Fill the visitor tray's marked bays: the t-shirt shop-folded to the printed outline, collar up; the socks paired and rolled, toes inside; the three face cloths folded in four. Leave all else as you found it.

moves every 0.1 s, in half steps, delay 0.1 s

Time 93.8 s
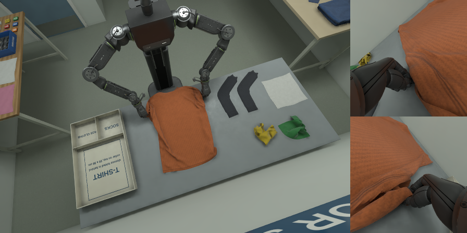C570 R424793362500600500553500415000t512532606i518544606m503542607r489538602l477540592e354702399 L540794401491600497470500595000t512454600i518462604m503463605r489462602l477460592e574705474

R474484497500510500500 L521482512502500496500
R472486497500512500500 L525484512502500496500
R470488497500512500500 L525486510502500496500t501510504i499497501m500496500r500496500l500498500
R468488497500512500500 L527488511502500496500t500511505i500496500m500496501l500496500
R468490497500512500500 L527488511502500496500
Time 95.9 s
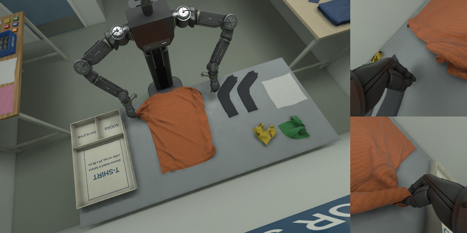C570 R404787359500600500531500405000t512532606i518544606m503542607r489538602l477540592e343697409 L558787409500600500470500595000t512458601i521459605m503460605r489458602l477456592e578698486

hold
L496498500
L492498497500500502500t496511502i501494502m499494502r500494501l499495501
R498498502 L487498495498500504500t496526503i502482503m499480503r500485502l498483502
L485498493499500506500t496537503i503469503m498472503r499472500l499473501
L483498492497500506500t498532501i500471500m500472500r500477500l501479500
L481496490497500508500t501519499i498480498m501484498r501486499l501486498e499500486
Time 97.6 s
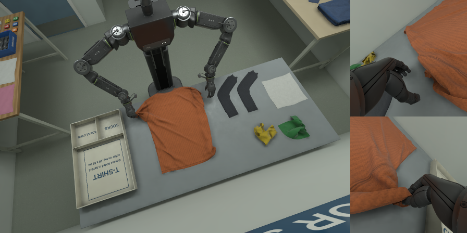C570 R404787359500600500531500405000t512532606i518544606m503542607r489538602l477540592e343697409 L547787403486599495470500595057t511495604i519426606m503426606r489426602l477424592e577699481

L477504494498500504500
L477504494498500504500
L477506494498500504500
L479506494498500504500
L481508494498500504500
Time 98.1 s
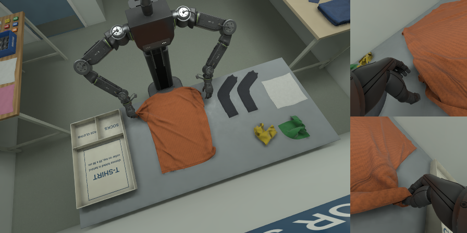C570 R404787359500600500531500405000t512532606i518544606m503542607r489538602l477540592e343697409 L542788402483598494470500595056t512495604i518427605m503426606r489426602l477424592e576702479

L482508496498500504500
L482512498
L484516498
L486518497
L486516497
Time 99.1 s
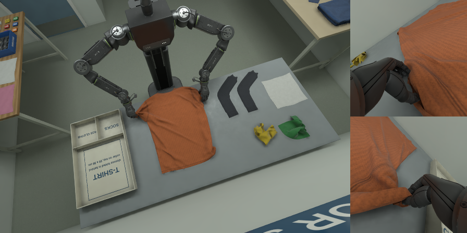C570 R404787359500600500531500405000t512532606i518544606m503542607r489538602l477540592e343697409 L535794399480598494470500595055t512495604i518427605m503426606r489426602l477424592e574707474

Lm501500500
hold
hold
Lt501493501i500506501m500505500r500505500l500505500
hold
Lm500505500r500505500l500504500
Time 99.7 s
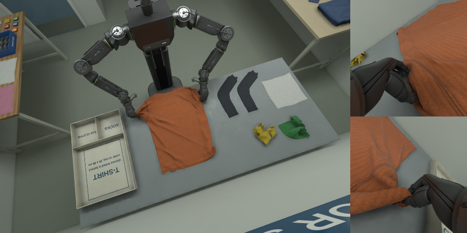C570 R404787359500600500531500405000t512532606i518544606m503542607r489538602l477540592e343697409 L534794399480598494470500595054t512494604i518428605m504427605r489426602l477426592e573707473

Lt500496500i500504500m500505500r500505500l500504500
Lt500497500i500505500m500505500r500505500l500505500
Lt500497500i500506500m500505500r500505500
Lt500496500i500506500m500505500r500505500l500504500
Lt500496500i500507500m500505500r500505500l500505500
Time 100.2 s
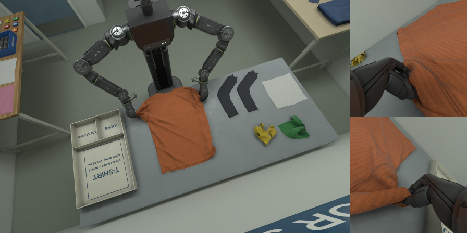C570 R404787359500600500531500405000t512532606i518544606m503542607r489538602l477540592e343697409 L534794399480598494470500595039t513487605i518436606m504434605r489435602l477434592e573707473

Lt500495500i500507500m500505500r500506500l500505500
Lt500495500i500507500m500505500r500506500l500505500
Lt500495500i500507500m500505500r500506500l500505500
Lt500494500i500508500m500505500r500506500l500505500
Lt500494500i500508500m500505500r500506500l500505500
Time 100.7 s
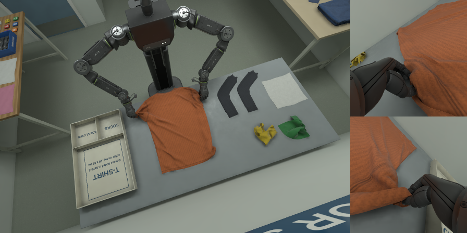C570 R404787359500600500531500405000t512532606i518544606m503542607r489538602l477540592e343697409 L534794399480598494470500595024t513481605i518446606m504442605r489443602l477441592e573707473

Lt500494499i500508499m500505500r500506500l500505500
Lt500494500i500508499m500505500r500506500l500505500
Lt500494500i500507499m500505500r500506500l500505500
Li500506499m500505500r500506500l500505500
Lt500493499i500506498m500505500r500506500l500505500
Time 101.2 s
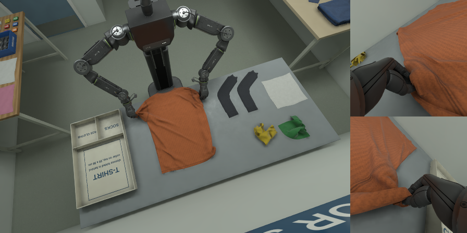C570 R404787359500600500531500405000t512532606i518544606m503542607r489538602l477540592e343697409 L534794399480598494470500595009t513474605i518456606m504449605r489452603l477449592e573707473

Lt500491499m500505500r500506500l500505500
Lt500496499i499503499m500505500r500506499l500506500
Lm500505500l500506500
Lm500506499l501505500
Lm500506500r500501500
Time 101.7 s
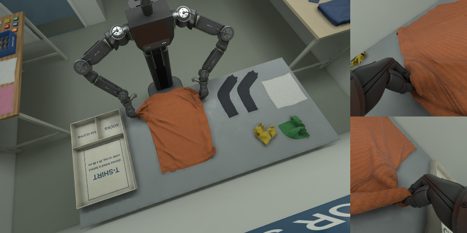C570 R404787359500600500531500405000t512532606i518544606m503542607r489538602l477540592e343697409 L534794399480598494470500595003t513473606i518458606m504457606r489461602l476457592e573707473

Lt502479493i499511496m500503498
Lt504463482i498519490m500506495
Lt507454470i497526485m501510492
Lt506460477i497523488m501509494
Lt507462477i497524487
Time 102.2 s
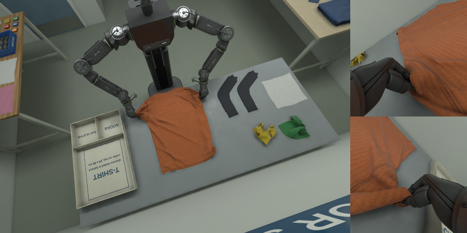C570 R404787359500600500531500405000t512532606i518544606m503542607r489538602l477540592e343697409 L534794399480598494470500595000t511469605i518457606m502459605r489462602l477460592e573707473

Lt507461476i496525486m502510494
Lt507460475m501511494
Lt507460474i496526485
Lt507459473m502512494
Lt507459472i495527484m501513492
Lt508458471
Li495528484
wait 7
L502498502
L506494503500500498500
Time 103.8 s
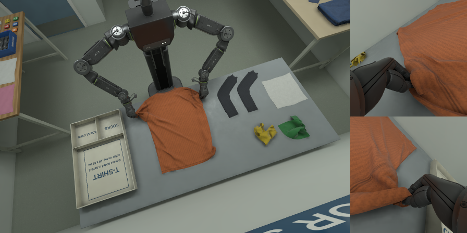C570 R404787359500600500531500405000t512532606i518544606m503542607r489538602l477540592e343697409 L534794399480598494470500595000t512467604i519457606m503459605r489462602l477460592e573707473

L511490505502500496500
L515488507501500494500
L519486508501500494500
L521488510501500494500
L523486510501500494500
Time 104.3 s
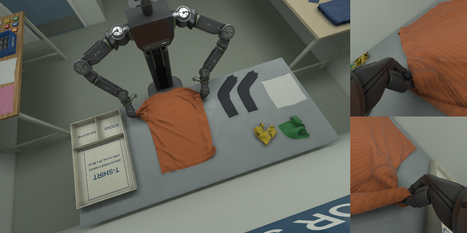C570 R404787359500600500531500405000t512532606i518544606m503542607r489538602l477540592e343697409 L537792400483598495469500595000t512467604i519457606m503459605r489462602l477460592e574706474

L523488510501500494500
L523488510501500494500
L523490512503500494500
L525490512503500492500
L525490512
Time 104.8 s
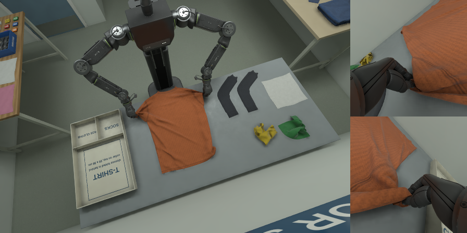C570 R404787359500600500531500405000t512532606i518544606m503542607r489538602l477540592e343697409 L543790402488599496469500595000t512467604i519457606m503459605r489462602l477460592e576703477

L525492514501500494500
L523494514501500494500
L519496510
L513498509502500496500
L509498505
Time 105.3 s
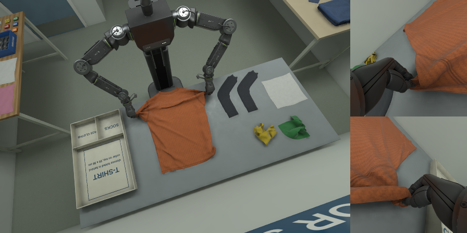C570 R404787359500600500531500405000t512532606i518544606m503542607r489538602l477540592e343697409 L548789404492600497470500595000t512467604i519457606m503459605r489462602l477460592e576701480

hold
hold
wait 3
L498490504
L496480504500500498500
L492468505
